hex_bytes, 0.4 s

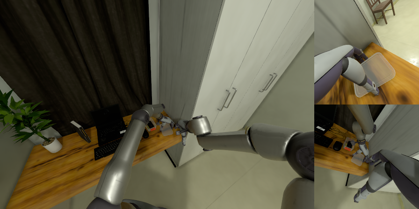R 150 563 419, 0 100 0, -16 0 99, 106, tips 16 -12 136, 28 115 137, 6 116 138, -18 116 134. L 89 778 652, 0 100 -1, -97 0 -22, 94, tips 18 8 137, 27 -103 138, 5 -103 138, -16 -102 134. Camera 803, 0 61 80, 100 0 0

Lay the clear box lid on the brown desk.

8018008008008008000008008008008008008008008008008008008008017FE8488008008003F57F2800801800800800800800800800800800
